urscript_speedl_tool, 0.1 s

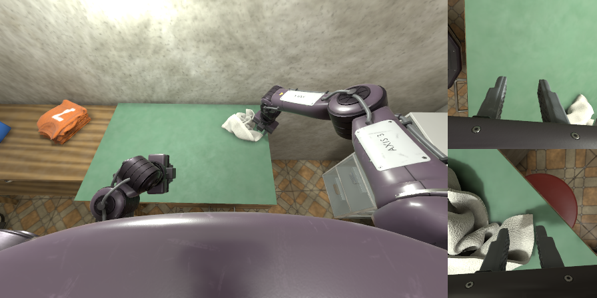R 195 706 512, 3 98 19, 76 10 -65, 32. L -191 548 216, -1 93 38, -2 -38 93, 38. Base. Head 0 60. Camera 760, 0 87 50, 100 0 0

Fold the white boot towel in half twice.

speedl(in_tool([-0.001, 0.000, 0.029, -0.03, -0.04, 0.00]), a=5) # right
rq_move(182) # right
speedl(in_tool([0.000, 0.000, 0.000, 0.00, 0.00, 0.00]), a=5) # left
rq_move(168) # left
set_base([0.000, 0.000, 0.00])
set_head([0.00, 0.00])
